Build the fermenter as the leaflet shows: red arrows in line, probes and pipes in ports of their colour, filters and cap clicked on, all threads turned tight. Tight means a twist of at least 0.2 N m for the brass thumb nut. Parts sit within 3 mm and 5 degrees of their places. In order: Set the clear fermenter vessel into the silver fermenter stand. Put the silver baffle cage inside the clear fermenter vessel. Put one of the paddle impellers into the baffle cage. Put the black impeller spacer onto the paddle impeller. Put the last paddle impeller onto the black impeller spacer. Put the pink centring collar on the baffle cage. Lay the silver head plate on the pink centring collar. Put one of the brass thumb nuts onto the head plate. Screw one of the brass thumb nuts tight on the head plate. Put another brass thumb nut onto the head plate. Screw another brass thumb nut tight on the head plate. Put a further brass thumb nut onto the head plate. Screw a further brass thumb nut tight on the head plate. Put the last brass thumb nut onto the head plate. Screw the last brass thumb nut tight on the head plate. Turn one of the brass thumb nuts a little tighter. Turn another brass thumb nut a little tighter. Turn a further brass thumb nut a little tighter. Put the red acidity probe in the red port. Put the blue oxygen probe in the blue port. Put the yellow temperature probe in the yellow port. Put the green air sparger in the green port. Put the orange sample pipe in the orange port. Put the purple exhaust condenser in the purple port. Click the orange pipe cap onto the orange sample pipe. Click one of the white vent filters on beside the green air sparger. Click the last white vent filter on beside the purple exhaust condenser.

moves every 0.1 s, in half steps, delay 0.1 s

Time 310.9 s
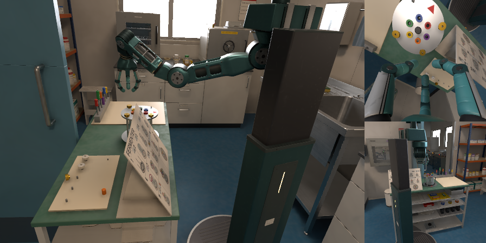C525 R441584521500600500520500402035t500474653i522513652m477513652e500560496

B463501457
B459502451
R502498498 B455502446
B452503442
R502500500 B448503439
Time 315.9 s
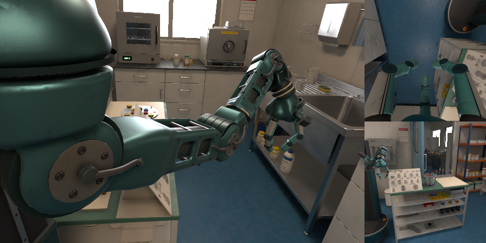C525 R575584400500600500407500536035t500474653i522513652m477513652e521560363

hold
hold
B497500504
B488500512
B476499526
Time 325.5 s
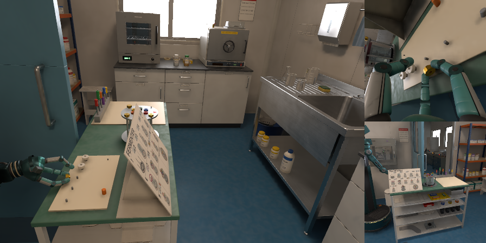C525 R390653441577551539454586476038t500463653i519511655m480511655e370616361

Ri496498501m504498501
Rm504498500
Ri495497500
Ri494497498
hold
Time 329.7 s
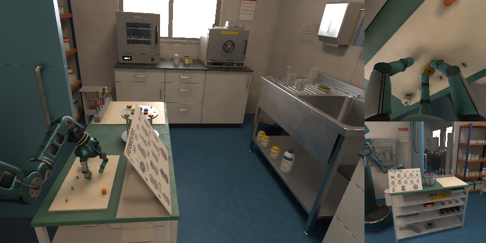C525 R413655447500600500411500455037t500463653i518510657m480511657e395611375

R504502505
R503502502
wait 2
Ri496498499m503498499
Ri499499500m501499500
R497504498i501500500m499500500
R490506497t500498500i501501500m499501500
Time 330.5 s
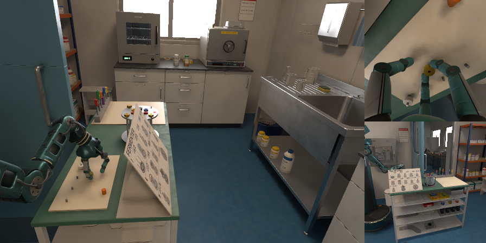C525 R414655448500600500411500455038t500463653i518511657m480512657e395610375

R484506495t500497500i502501500m498501500
R483506493t500496500i502501499m497502500
Rt500495500i505503499m494504499
R495506497t500498500i507504497m493504497
Rt500501500i510506496m489506496
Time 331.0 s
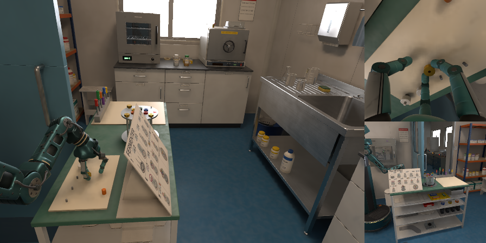C525 R412655447501600500411501455044t500458653i521512656m479512656e394611374

Rt500504500i509505496m491505496
R498500499t500505500i504502498m495503497
R490500497t500505500i499499500m501499500
R485500494t500504500m503498501
R490500494t500504500i497498501
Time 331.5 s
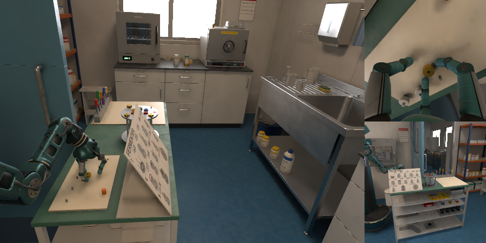C525 R411656447500600500411500455053t500463653i529517652m470517651e394612374

Rt500504500m503499501
Rt500505500
R500500500
Rt500503500i497499500m503499500
Rt500506500i495497500m505497500
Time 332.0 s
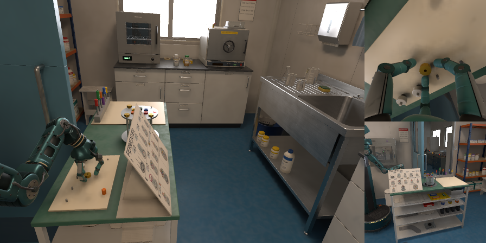C525 R409656446500600500411500455043t500470653i526515653m474515653e393612373

Rm505497500
Rt500506500i495497500m505497500
Rt500506500i495497500m505497500
Rt500506500i495497500m505497500
Rt500506500i495497500m505497500
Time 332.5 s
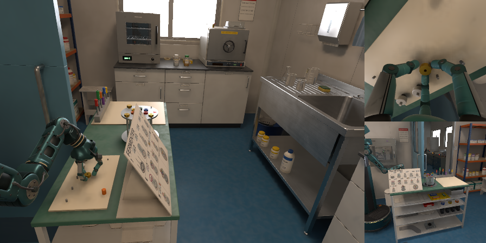C525 R409656446500600500411500455029t500477653i520511653m480511653e393612373

Rt500506500i498499500m506497500
R500500500t500503499i496498498m504497498
Rt500506496i491495495m509495495
Rt500510495i486492493m513492492
Rt500508496i490494495m510494494
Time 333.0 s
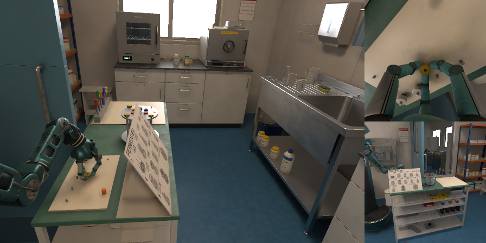C525 R409656446500600500411500455021t500481653i517510652m483510653e393612373

R500496500
R500480500m509495495
R498460499
R491444492499494502500
R478436482499490502500
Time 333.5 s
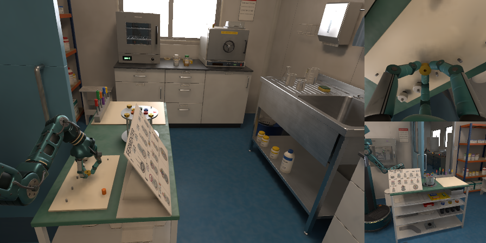C525 R409651446500600500411500455021t500481652i516509652m484509652e393611374

R465428472500484500500
R459428467500480500500t500509496i489493495m511494495
R463442469500480500500t500510495i488493493m512493494
R473462475497486501500t500511495i487492493m513492493
R485482486497492501500i487492493
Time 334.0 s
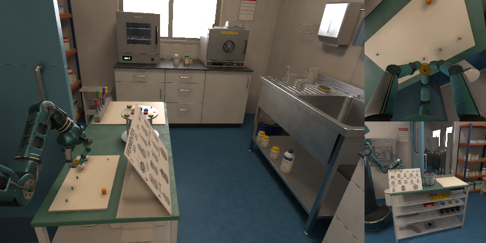C525 R401634439500600501419501442021t500482652i516509652m484509652e389612372

Ri487492493
Ri487492493
hold
R500498500
R500492500
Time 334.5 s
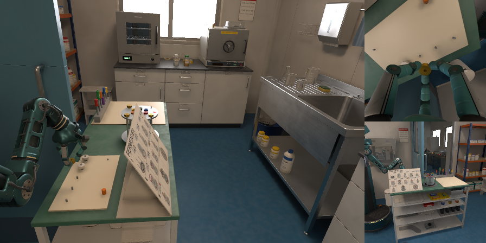C525 R399633438500600500420500440020t500482652i516509652m484509652e389612373

R500482500e500486500
R500470500e501472498
R500460500e501460498
R501452498e499456502
R501446498e500454504
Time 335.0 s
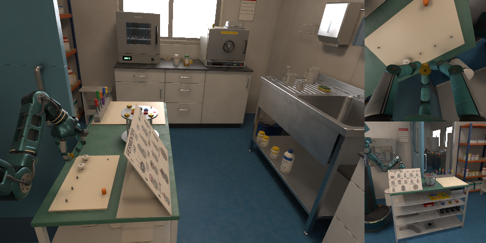C525 R399625438500600500420500440020t500482652i516509652m484509652e389605373

R500450500e499456502
R500456500e500458500
R500458500e500458500
R500458500e501458498
R500456500e501456498
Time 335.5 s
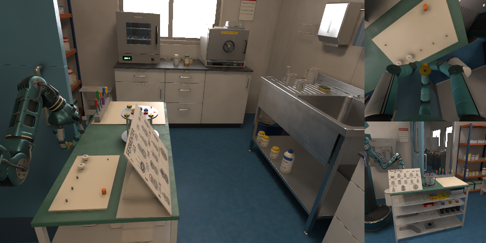C525 R399614438500600500420500440020t500482652i516509652m484509652e389596374

R500456500e501456498
R500456500e500456500
R500456500e500456500
R500456500e500456500
R500456500e501456498
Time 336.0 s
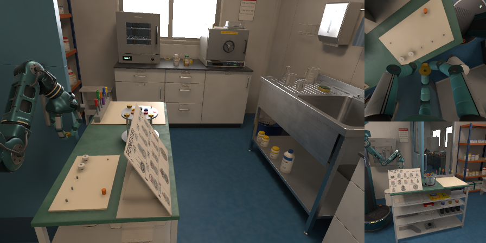C525 R399602438500600500420500440020t500482652i516509652m484509652e389582374

R500456500e501456498
R500454500e500456500
R501456498e500458500
R500458500e501458498
R500464500e500460496
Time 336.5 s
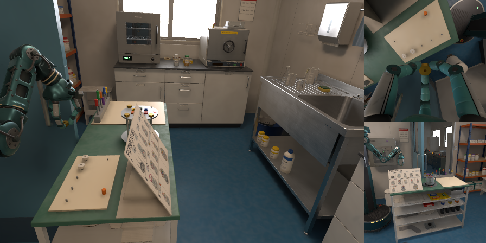C525 R399590438500600500420500440020t500482652i516509652m484509652e389571374

R500472500t500511495i487491493m512492494e500464493
R501484498i488491493m512492494e501478494
Ri488491493m512492494
R500498500i488491493m512492494
Ri488491493m512492494
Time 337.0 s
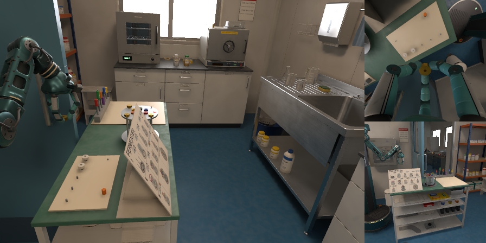C525 R399587437500600500420500440021t500482652i516509652m484509652e389566373

Ri488491493m512492494
Ri488491493m512492494
Ri488491493m512492494 B500500497
Ri488491493m512492494 B500500489
Ri488491493m512492494 B500500475
R503500499i488491493m512491494 B500500461
